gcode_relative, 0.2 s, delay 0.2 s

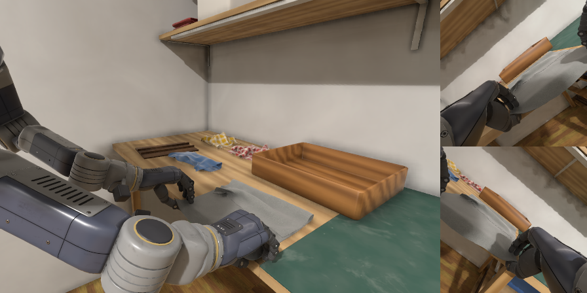R 454 -136 767, 50 7 -86, 85 12 51, 16, tips 15 32 124, 21 62 125, 4 63 125, -13 60 122, -28 62 109. L 447 102 767, 50 -4 -86, -86 6 -50, 13, tips 15 -33 124, 21 -60 125, 4 -62 125, -13 -60 122, -28 -62 110. Base. Camera 198 -398 1070, 56 78 -27, 81 -58 1

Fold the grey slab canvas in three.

T1 G91 G1 X-2.5 Y-0.5 Z3.3 A0.8 B-4.0 C0.0 S4.4
T1 M100 (thumb) -0.9 2.1 0.0
T1 M100 (index) 0.0 -2.2 0.1
T1 M100 (middle) 0.0 -3.0 0.1
T1 M100 (ring) 0.0 -3.9 -0.9
T1 M100 (little) -0.1 -3.1 0.0
T2 G91 G1 X-1.7 Y0.2 Z3.0 A-0.3 B-4.0 C0.0 S0.6
T2 M100 (thumb) -0.1 -2.9 0.1
T2 M100 (index) 0.0 2.9 0.2
T2 M100 (middle) 0.0 2.8 -0.1
T2 M100 (ring) 0.0 4.1 0.1
T2 M100 (little) 0.0 4.2 -0.1
